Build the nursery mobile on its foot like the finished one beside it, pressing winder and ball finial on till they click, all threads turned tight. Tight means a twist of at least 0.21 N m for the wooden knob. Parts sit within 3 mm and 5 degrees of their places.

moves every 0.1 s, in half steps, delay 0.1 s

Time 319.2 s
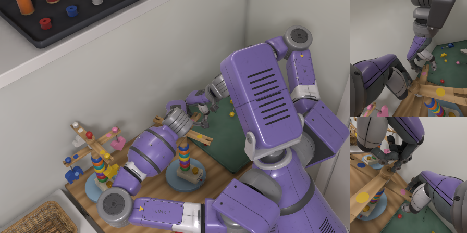C546 R502774507500600501414500551039t515521624i523574626m506574626r491540566e586719537 L488762492498596526509526404000t521456581i517451625m506456574r490460566e446742398

R499484502i500498499 Li499497501
R494468504i500497499m500497499
R492468503 Li499498501
R494478504m500499500 Li499499500
R497490503
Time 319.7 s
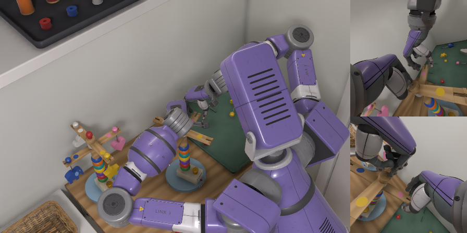C546 R502769507501600501414500551037t515521624i523573625m506573625r491540566e587718536 L488762492498596526509526404000t521456581i517451625m506456574r490460566e446742398

Ri500501500m500501500
Li499497501
hold
L499502497
R499500502 L492488490498498499500i499499500
L481476474497498497500
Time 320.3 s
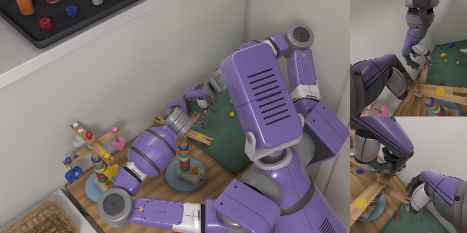C546 R501768508501600501414500551038t515521624i523574625m506573625r491540566e587717536 L488762492498597526509526404000t521456581i517450625m506456574r490460566e446742398

L461478445496496489500i500502499
L444492420494496484500i501503499
L432506408493496481500i501504499
L429512409494496480500
L427516413494494480500i500501500e526512383
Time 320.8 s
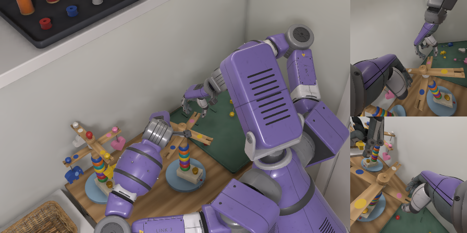C546 R501768508501600501414500551038t515521624i523574625m506573625r491540566e587717536 L476759474509597522515520403000t521456581i518453624m506456574r490460566e446743379

Re501494498 L428516415494494480500i499498501e532506394
L426518412494492480500i499498501e539506403
L427516413494492480500e540506415
L427518414494494480500e540500426
L430518416496494480500
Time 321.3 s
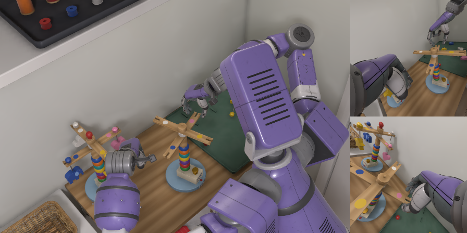C546 R501768508501600501414500551038t515521624i523574625m506573625r491540566e587717536 L457764451526595518524512404000t521456581i517452625m506456574r490460566e455746351

L428518415496492480500
L430518416496492480500
L435520420496492480500
L443516433497494483500
L455512445497494488500
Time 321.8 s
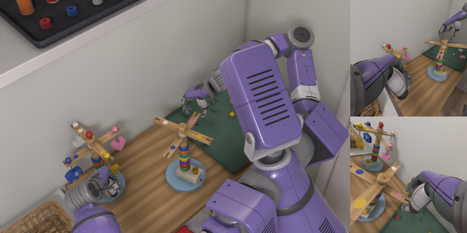C546 R501768508501600501414500551038t515521624i523574625m506574625r491540566e587717536 L439768430541590518532504405000t521456581i517452625m506456574r490460566e464746338

L464510458498496490500
L476508471499498493500
L484506482498498495500
hold
L499500497
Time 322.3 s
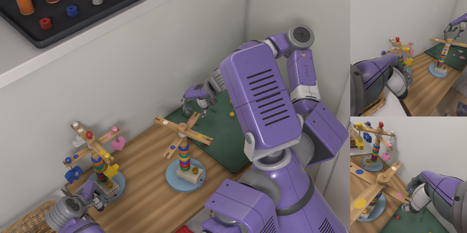C546 R501768508501600501414500551038t515521624i523574625m506574625r491540566e587717536 L432770421547586518535500406000t521456581i517452625m506456574r490460566e465746337

hold
hold
R489480486500510500500t500498500i500502500m500502500
R478460470500520500500
R470448458500530500500t500498500e436438467
R467446452500536500500e427434458
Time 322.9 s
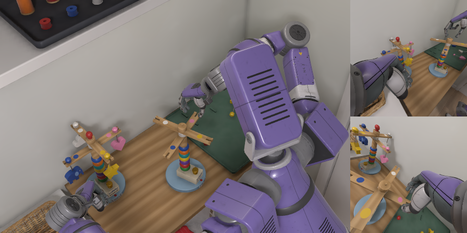C546 R498762504501600501419500559041t515519624i523575625m506575625r491540566e582713534 L432770421547587517535500406000t521456581i517452625m506456574r490460566e465746336

R467454450500538500500e418452459
R471468452500538500500e419470461
R477488459500534500500
R481498465499530502500
R488506477499522502500
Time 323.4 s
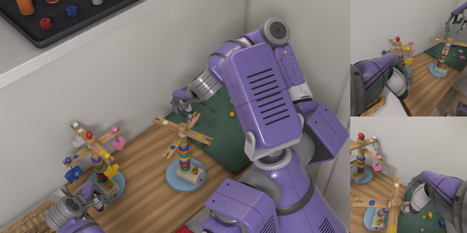C546 R491754492501600500443500582041t515519624i523576625m506575625r491540566e562701524 L432770421547587517535500406000t521456581i517452625m506456574r490460566e465745336

R493508486500514500500
R498508495500508500500
R499504497
hold
hold
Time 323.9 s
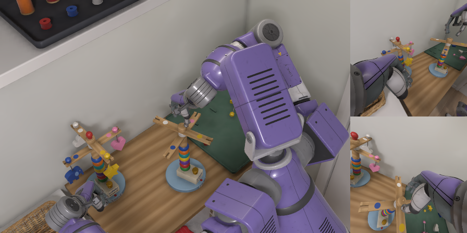C546 R489755490500600500451500587042t515519624i523576625m506575625r491540566e556700520 L432770421547587518535500406000t521456581i517452625m506456574r490460566e465745336

hold
R501514503t500501500
R501528503t501508499i500497500m500497499r500500499
R502536501t500502500i500499500m500498500r499500500
R500532500t500505499i500498500m500498500
R500526500t500497501m500500501
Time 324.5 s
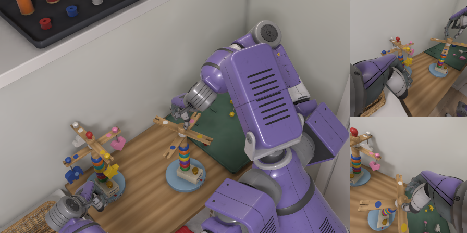C546 R490760490500600500451500587035t515523624i523574625m506574625r490540566e555702521 L432770421547587518535500406000t521456581i517452625m506456574r490460566e465745336

R500516500
hold
R502504501t500499500
hold
hold
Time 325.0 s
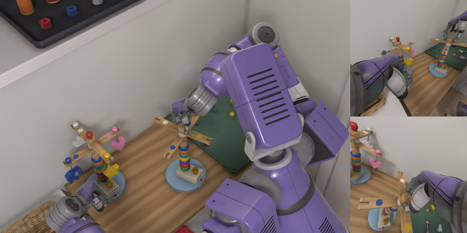C546 R490764490500600500451500587038t515520625i523573625m506574625r490540566e554703521 L432770421547587518535500406000t521456581i517452625m506456574r490460566e465745336

hold
R500498500500502500500t500503500m500499500 L512500523504502500500
R500498500500504500500t500507499i500498500m500496499r500500499 L527498547507504499500
R500498500500506500500t500502500i500500501m500499500r501500500 L542498572512506499500
R500500500500514500500t500498500i500500501 L550498584513506499500
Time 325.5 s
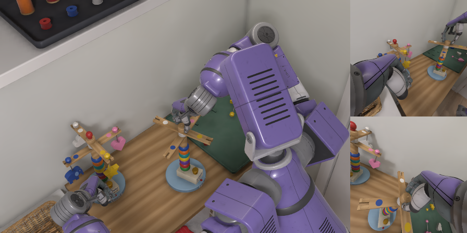C546 R490764490500600500452500588034t515523624i523573625m506572625r490540566e554703521 L435770426547586519534502406000t521456581i517452625m506456574r490460566e464746338

R497500501500546500500e468484468 L556498591514506498500
R497498501500580500500i500499500 L557496593514506498500
R498498499500598500500 L553496592516506498500
R501500498501596498500e445496451 L550496588517508497500
R500500500501560498500 L534498557
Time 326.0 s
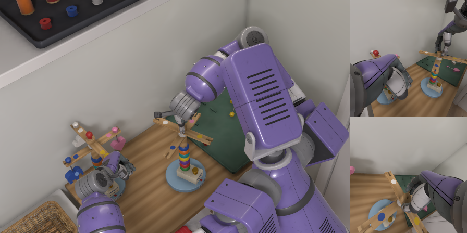C546 R490764490500600500510500600036t515521624i523572626m506572625r491540566e545701513 L451769452550582527528515405000t521456581i517452625m506456574r490460566e458750346

R500498500502520501500
L502498501
R501500498500500500500
hold
hold
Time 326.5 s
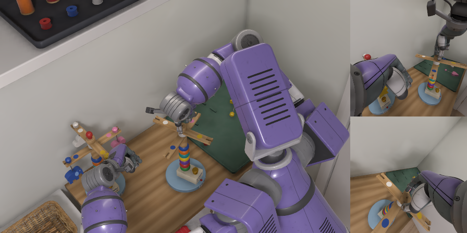C546 R490763490500600500527500596036t515521624i523572626m506572625r491540566e541700509 L454768456552581529526517405000t521456581i517452625m506456574r490460566e456751350

L520498539509504500500e488502523
L542494578517508497500
L549490596522512495500
L544488597525514494500
L537484593527516494500
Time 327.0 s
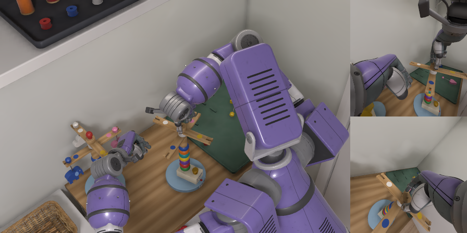C546 R490763490500600500527500596036t515521624i523572626m506572625r491540566e540701509 L461767470555576534522526406000t521456581i517452625m506456574r490460566e452754359

L533482592529518493500
L525484577527518493500e492538577
L523490565525516494500e498536567
L526498549518510495500e502528549
L530510535
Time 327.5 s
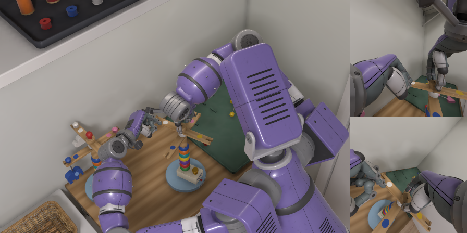C546 R490763490500600500527500596036t515521624i523572626m506572625r491540566e540700509 L470762493566563541509548413000t521456581i517452625m506456574r490460566e448764380

L524512520503500499500
L517510510
L507512503
L502514501
L500514500
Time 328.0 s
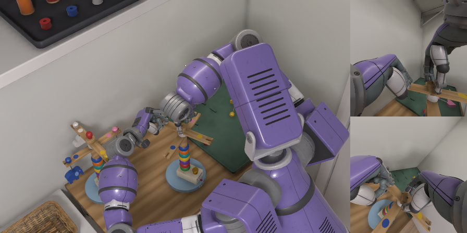C546 R490764490500600500527500596036t515521624i523572626m506572625r491540566e540700509 L475766497567561542509550414000t521456581i517452625m506456574r490460566e449767385

L500510500
L500506500
Li500501500
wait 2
R499502502t500505500i500494500m500495500
R500504500500502500500
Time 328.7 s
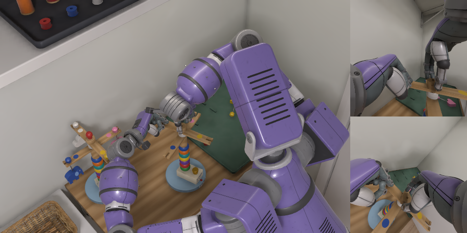C546 R490764490500600500527500596036t515521624i523572626m506572625r491540566e540700509 L475767497567561542509550414000t521456581i517452625m506456574r490460566e449768385

R500504500500504500500t500505500i500493500m500495500
R500502500500506500500t500499500i500493500m500495500e500490489 L498504499
R499500502500508500500i500498500m500495500e500484485
R500500500500514500500t500502500i500497499m500499500e498486484
R498500499500534500500t501515497i499492498m500496498r500500499 L499504497
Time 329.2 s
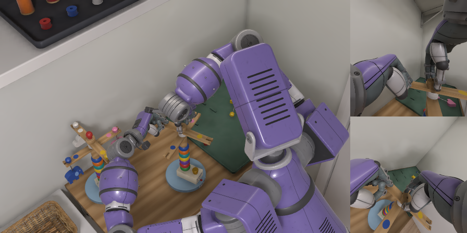C546 R490764490500600500531500595027t515522625i524565626m506565626r491540566e540699508 L475767497567561542509550414000t521456581i517452624m506456574r490460566e449768385

R498502499500552500500t502526493i498487496m499491496r500500497e479502478 L497504497
R500502500500562500500t503524493m499491496e483492470
R500502500500560500500t506524492i497487495m499489495r500500497
R500500500500538500500t509527491i497486495m500488495r500500497e488496482 L499504497
R500500500500514500500t509523493i497487496m500490496
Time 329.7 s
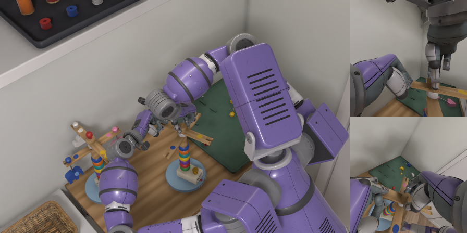C546 R490764490500600500568500573023t510526624i524564626m505564625r491540563e536698502 L474767497567561542509550414000t521456581i517452625m506456574r490460566e449768385

R500500500t511526491i497485495m500489495r500500497
Rt512529490i497484495m500487495r500500497 Li500502499
Rt509523493i498487496m500490496r500500498
Rt503508499i499496499m500496499r500500501
Rt500499500i500501500m499500500r500500502
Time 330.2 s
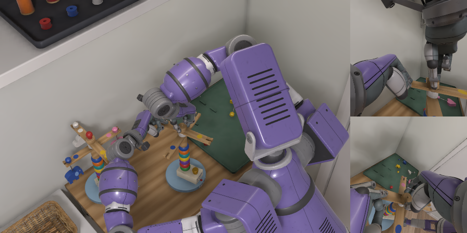C546 R490764490500600500572500569023t510526624i525564626m506564625r491540558e536697501 L474767497567561542509550414000t521456581i517453624m506456574r490460566e449768384

Rt500499500i499502500m500501500 Li500501500
Rt501498500i500502500m500502500
Rt501498500i500502500m500503500 Li500499500
Rt501495500i500507500m500506500r500500501 L500504500i500501500
Rt503495500m500506500r500500503 Li500500499
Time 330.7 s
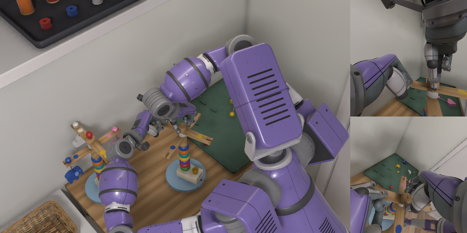C546 R490764490500600500573500569029t510523624i525567626m506567625r491540560e536697501 L474767496567561542509550414000t521456581i517452624m506456574r490460566e449768384

Rt504498500r500500504 Li500499500
Ri499502499r500500504 Li500502499
R500496500t502501500 Li500502499
R501474503
R505454509500498500500t501500500
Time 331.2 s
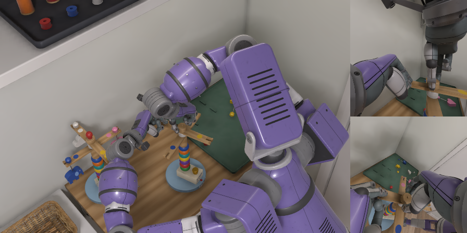C546 R490764490500600500573500569038t514520624i524574625m506573625r491540565e536697501 L474767497567561542509550414000t521456581i517451624m506456574r490460566e449768384

R523458532500486500500r500500501 Li500501500
R542474558500472500500 L499502497i500502500
R553492577500464500500 L494492489495498502500i500503499
R559502583500462500500 L485482474490494502500
R559508579501462498500e589504562 L473484444482488505500i500501500
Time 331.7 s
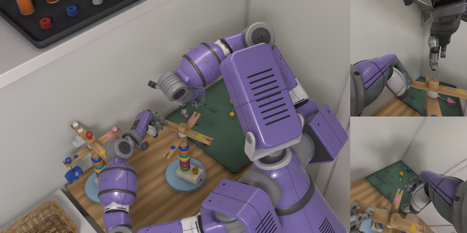C546 R499756503500600500557500582038t515520624i524574625m506573625r491540566e549693509 L473766495566562542509548413000t521456581i517453624m506456574r490460566e449767383

R557512578501462498500e593510557 L460496418477484507500i500501500
R551516571500462500500e589518551 L452504406474482508500i500501500
R544522563500464500500 L452510406473484506500i500499500
R539526559500462500500 L449506405476486505500
R534532550500462500500e573550543 L451508408479490504500
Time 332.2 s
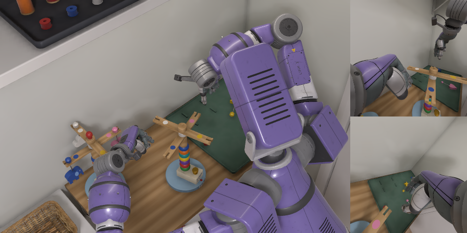C546 R512760521500600500526500597038t515520624i524574625m506573625r491540566e572697524 L462766473556574537520531407000t521456581i518454624m506456574r490460566e450756364

R529538544500462500500e568562544 L449506405480490504500i500498501
R524542535502464501500e559560535 L451506408480492504500i500498501
R517548530502462501500e553560528 L450506407480492504500
R512554523500462500500e549564527 L448506406480492504500
R507560514500464500500 L451508410481492503500
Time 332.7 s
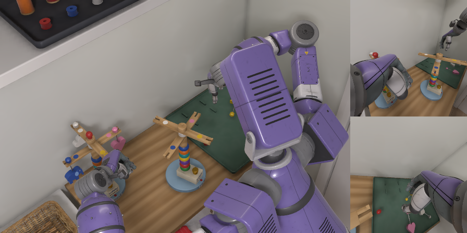C546 R519771531500600500491500600038t515520624i524574625m506573625r491540566e590712534 L448768448550582528528515405000t521456581i518453624m506456574r490460566e458750347

R502566510500462500500 L448506411482492501500
R497578503500462500500 L455506420484494502500
R493590497500464500500 L459504431488494501500
R487598485500472500500 L467502446490496502500
R484600477500482500500 L473502457493498501500
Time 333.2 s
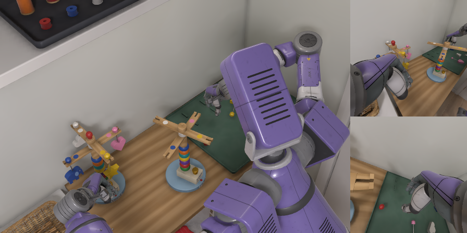C546 R519792532501600500458500591038t515520624i524574625m506573625r491540566e598726538 L436770427547586520534503406000t521456581i518453624m506456574r490460566e464746338

R479590473 L482502472496498500500
R480578471 L488502482496498500500
R483560475499502502500
R487546479499504502500
R489530484500506500500
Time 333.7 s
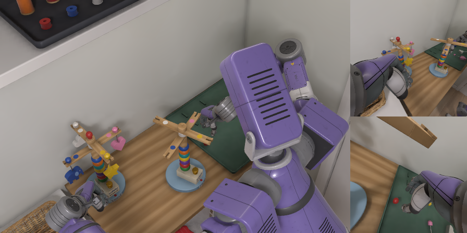C546 R514812526500600500454500589038t515520624i524574625m506573625r491540566e586735540 L432770421547587518536500407000t521456581i518453624m506456574r490460566e465745336

R493516490 L500500500
R497508497
hold
R500502500
hold
hold
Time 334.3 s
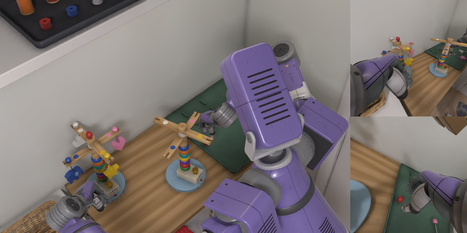C546 R512816524501600500456500590038t515520624i524574625m506573625r491540566e581738541 L432770421547587518536500407000t521456581i518453624m506456574r490460566e465745336

hold
hold
R498516505t500502500i500498500m500499500
R492534512t501504500i500499500m500498499
R491546516t501513498i500495499m500494498r500500498
R493550515501502503500t500502500i500500501m500499500r499500500
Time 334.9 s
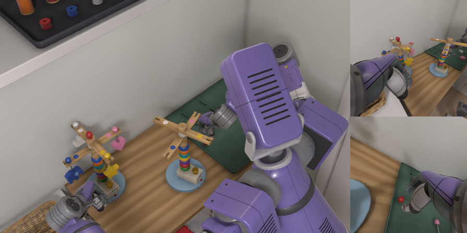C546 R512819525501600500456500590036t515522624i523573625m506572625r491540566e580740541 L432770421547587518536500407000t521456581i518453624m506456574r490460566e465745336

R496544509t501509498i500495499m500495499r500500498e499538502
R498536504t500494501i500501500m500503501r500500501e500534500
R499524502i500501500
R498512499
hold
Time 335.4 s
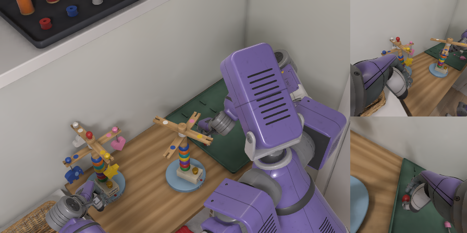C546 R511829527500600501457499590030t515525624i524571625m506571625r490540566e579747541 L432770421547587518536500407000t521456581i518453624m506456574r490460566e465745336

R500502500
hold
hold
Rt500505500i500496500m500496500
hold
Ri500496500m500496500
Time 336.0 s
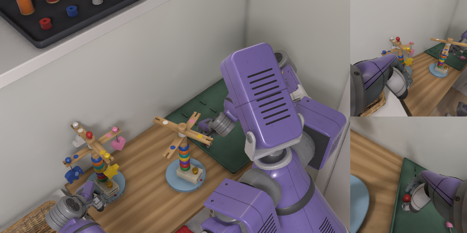C546 R511830527500600500457499590030t515525624i524570625m506570625r490540566e578748541 L432770421547587518536500407000t521456581i518453624m506456574r490460566e465745336

Rt500503500i500496500m500496500
Rt500503500i500496500m500496500
Rt500503500i500496500m500496500
Rt500503500i500496500m500496500
Rt499503500i500496500m500496500
